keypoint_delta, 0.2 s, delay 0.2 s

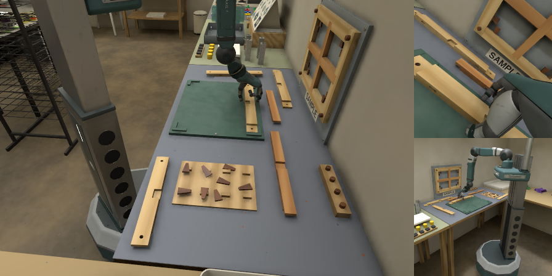R 192 535 962, 1 100 10, 100 -1 -9, 36, tips 15 12 124, 15 82 125, 6 43 74. Base. Camera 1366, 1 62 79, 100 -1 0

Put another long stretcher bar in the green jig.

R548476534500498510500498511t500500500i499500500m500500500 B500500500
